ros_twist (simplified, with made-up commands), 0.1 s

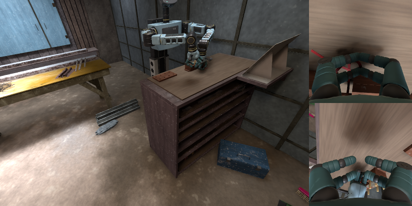R 567 -126 989, 0 26 -97, -86 -49 -13, 16, tips 19 -16 109, 19 16 109, -19 16 109, -19 -16 109. L 502 22 899, -1 0 -100, 10 -99 0, 0, tips 19 3 110, 19 -6 110, -19 -5 109, -19 5 109. Base. Camera 1291 -927 1403, -71 41 -57, 54 83 -8

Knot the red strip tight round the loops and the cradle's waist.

right_twist: {linear: {x: 0.000, y: 0.004, z: 0.000}, angular: {x: 0.00, y: 0.00, z: 0.00}}
right_gripper: {position: 0.016}
right_thumb: {thumb_x: 0.000, thumb_y: 0.000, thumb_z: 0.000}
right_index: {index_x: 0.000, index_y: 0.000, index_z: 0.000}
right_middle: {middle_x: 0.000, middle_y: 0.000, middle_z: 0.000}
right_ring: {ring_x: 0.000, ring_y: 0.000, ring_z: 0.000}
left_twist: {linear: {x: 0.004, y: 0.003, z: -0.006}, angular: {x: -0.02, y: 0.00, z: 0.12}}
left_gripper: {position: 0.000}
left_thumb: {thumb_x: 0.000, thumb_y: 0.089, thumb_z: 0.055}
left_index: {index_x: 0.000, index_y: -0.095, index_z: 0.079}
left_middle: {middle_x: 0.000, middle_y: -0.094, middle_z: 0.079}
left_ring: {ring_x: 0.000, ring_y: 0.095, ring_z: 0.075}
cmd_vel: {linear: {x: 0.000, y: 0.000}, angular: {z: 0.00}}
